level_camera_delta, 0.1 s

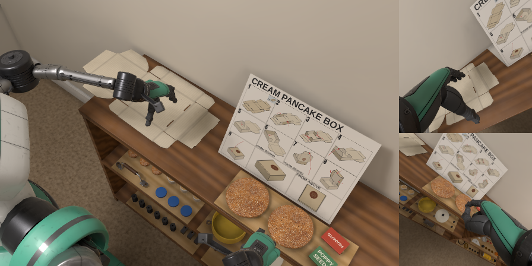R 131 1029 333, 0 100 0, 61 0 79, 0, tips 33 78 94, 29 110 121, 5 40 64, -10 38 59, -22 37 55. L -118 1003 775, -1 100 0, -62 -1 -78, 96, tips 15 12 123, 21 -106 124, 4 -106 125, -13 -107 122, -28 -104 102. Base. Camera 1948, 0 82 57, 100 0 0

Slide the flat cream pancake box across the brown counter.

R500500500t500500500i500500500m500500500r500500500l501500500 L497523544500500500500 B500500500
